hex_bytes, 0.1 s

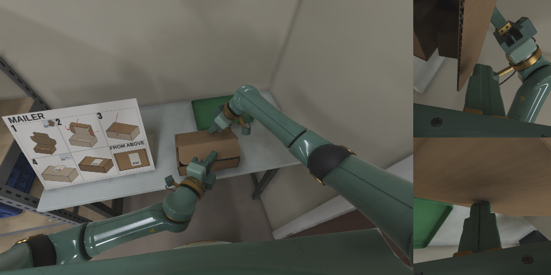R 20 561 444, -50 86 8, -50 -21 -84, 0. L 22 502 293, 45 20 87, -4 -97 25, 0. Base. Camera 694, 0 81 59, 100 0 0

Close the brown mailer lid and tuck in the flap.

800800800800800800F4C7D97FC808800800800FF4800800800
